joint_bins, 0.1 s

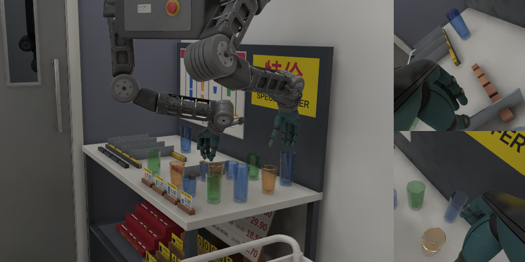R joints -58 2 17 138 32 -54 -11, 195 -283 189, -13 20 -97, 99 -2 -14, 96, tips 15 -12 123, 21 106 124, 4 106 125, -13 107 122. L joints -9 -2 -53 85 -45 -101 117, 269 29 76, 3 5 -100, -44 -90 -6, 15, tips 15 -32 124, 24 -62 125, 6 -62 125, -10 -40 66. Torso joints 645. Base. Camera -1128 -829 519, 82 54 -20, 55 -83 1

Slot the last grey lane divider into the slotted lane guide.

128 128 128 128 128 128 128 255 128 128 128 128 128 128 128 128 128 128 128 128 132 129 123 121 133 129 135 38 128 128 128 128 128 128 128 128 128 128 128 128 128 128 128 128
